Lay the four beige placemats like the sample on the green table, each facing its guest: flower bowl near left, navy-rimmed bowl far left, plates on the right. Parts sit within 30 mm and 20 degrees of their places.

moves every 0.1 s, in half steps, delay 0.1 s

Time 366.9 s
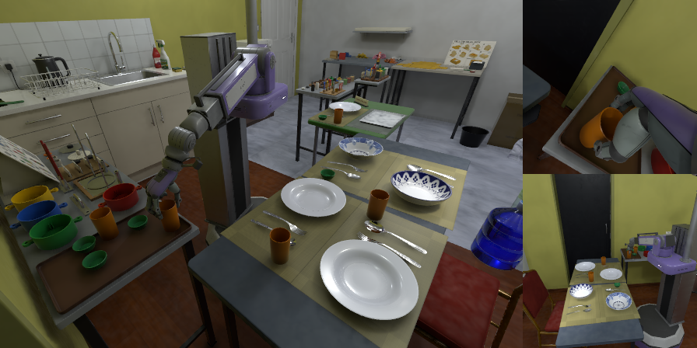C533 R421631408500600500434500425050t515513622i524578623m506579623r492530574l483531565e446574454

R502440501r500499496l501499496
R502448501r500499496l501500497
R502466500r500499496l501500497
Rr500499496
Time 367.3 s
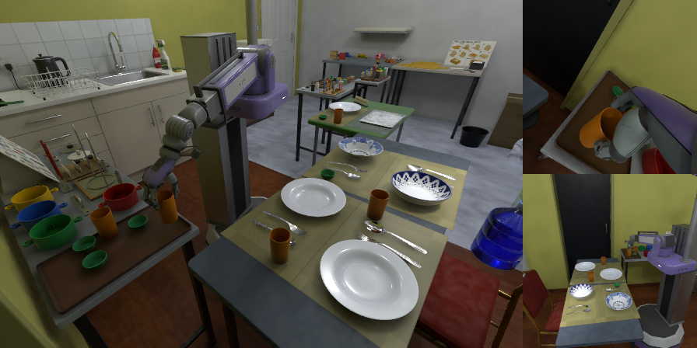C533 R421621408500600500434500425050t515513622i524578623m506579623r492529569l484530560e446566454

R502494500
Rr500500496l500501499
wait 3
R500498502
hold
R500498502
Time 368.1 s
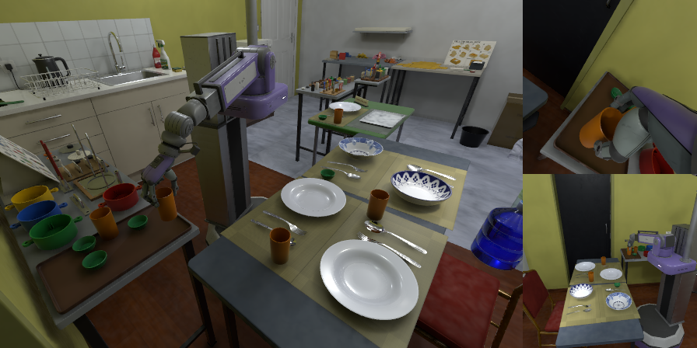C533 R421620408500600500434500425050t515513622i524578623m506579623r492529565l483531557e446565454

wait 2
R512498505
R527500510
R551500517
R572502518
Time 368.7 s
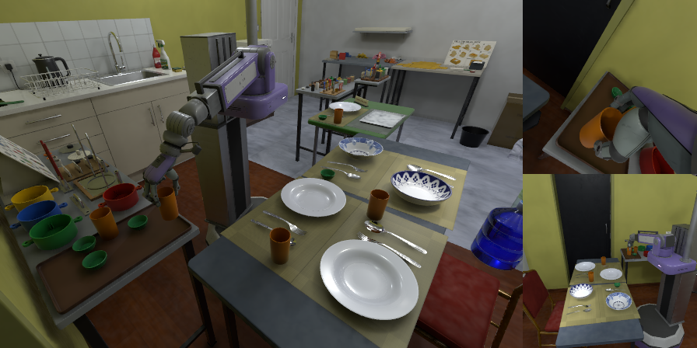C533 R423620409500600500434500425050t515513622i524578623m506579623r492529565l483531557e448565455

R593502513
R606502506
R613502492
R617504480
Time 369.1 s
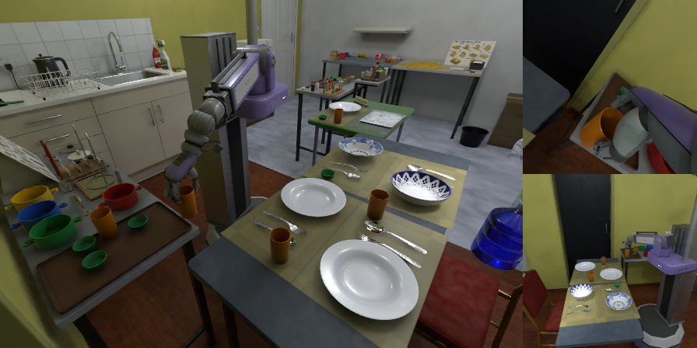C533 R439621411500600500434499425050t515513622i524578623m506579623r492529565l483531557e462566458

R618504476
R617504480
R618502488
R620502496
